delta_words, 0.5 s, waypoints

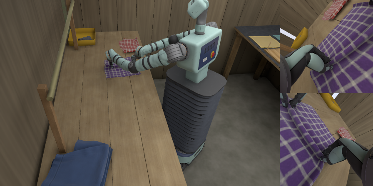R -16 1079 1632, 0 100 0, -47 0 88, 0, tips 14 29 105, 18 41 105, 4 41 105. L -205 1080 1589, 1 100 0, 25 0 -97, 0, tips 12 -25 104, 18 -37 104, 4 -38 105. Base. Camera 1893, 2 66 75, 100 -4 0

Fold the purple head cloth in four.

R right 1 up 22 tipaway 0t505539478i496474484m500487492 L left 1 up 21 near 1 tipaway 0t506460479i496522486m502514491 B500500500
